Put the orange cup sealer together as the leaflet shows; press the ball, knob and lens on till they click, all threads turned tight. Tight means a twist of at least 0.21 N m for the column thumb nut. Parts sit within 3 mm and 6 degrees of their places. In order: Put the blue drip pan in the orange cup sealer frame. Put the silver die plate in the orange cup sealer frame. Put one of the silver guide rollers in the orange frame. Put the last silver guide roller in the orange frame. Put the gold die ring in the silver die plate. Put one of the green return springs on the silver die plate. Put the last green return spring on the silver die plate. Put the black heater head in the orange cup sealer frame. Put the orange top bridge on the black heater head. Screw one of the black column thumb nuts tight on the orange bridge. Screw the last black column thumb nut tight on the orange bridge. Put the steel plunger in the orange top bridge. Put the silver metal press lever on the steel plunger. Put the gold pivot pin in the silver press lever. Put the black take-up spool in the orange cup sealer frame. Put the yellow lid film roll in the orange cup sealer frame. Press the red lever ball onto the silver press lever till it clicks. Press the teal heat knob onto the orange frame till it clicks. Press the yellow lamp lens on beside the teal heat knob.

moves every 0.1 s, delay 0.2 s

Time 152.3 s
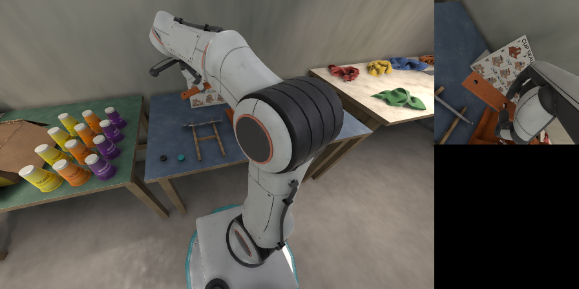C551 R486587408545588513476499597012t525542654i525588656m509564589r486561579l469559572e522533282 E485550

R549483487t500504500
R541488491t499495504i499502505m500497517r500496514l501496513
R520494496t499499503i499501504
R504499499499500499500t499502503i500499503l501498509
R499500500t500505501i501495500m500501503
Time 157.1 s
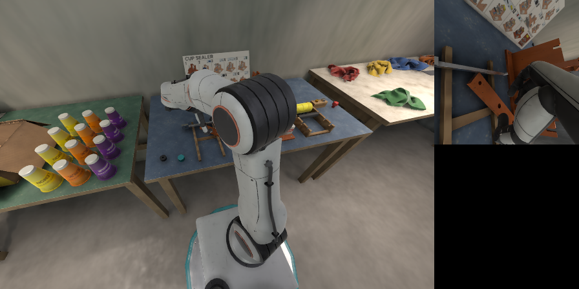C551 R498635387541588476550500587027t524532655i523600656m509562606r486557594l470555585e514537292 E485550

R507515500
R507515500
R507513499
R506510498
R505507498501499500500
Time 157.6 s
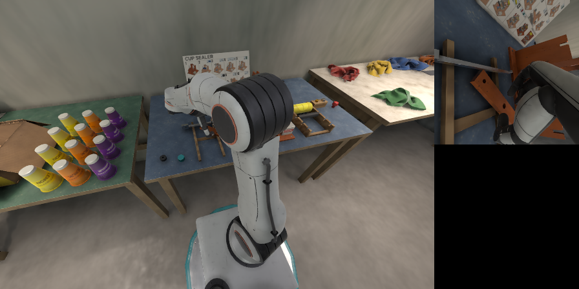C551 R501641387541588476550500587027t524532655i523600656m509562606r486557594l470555585e514537293 E485550

R503505499
R502502499
hold
hold
hold
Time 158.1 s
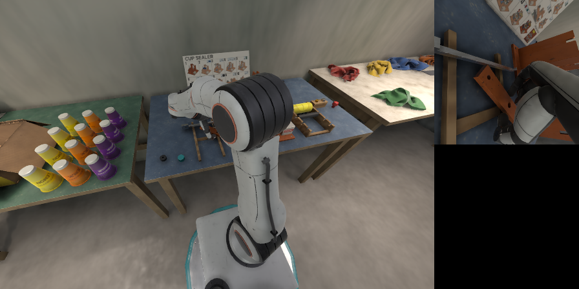C551 R503645387541588477549500587027t524532655i523600656m509562606r486557594l470555585e514537294 E485550

hold
Rt501507500i501495500
hold
Ri500495500
Rt499500500i500495500
Rt499497500i500495500
Ri500498500
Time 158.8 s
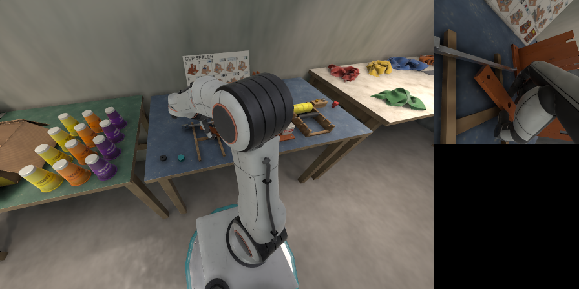C551 R503645387541588477549500587018t524538655i524595657m509562606r486557594l470555585e514537294 E485550

Rt501503498i501497498m500500499r500500499l500501499
Rt501509497i501493496m500500496r500500496l501501497
Rt501512496i502490495m500500495l501501496
Rt501510497m500500495r500500496l501501496
Rt501510498i502490497m500500495r500500496l501501496
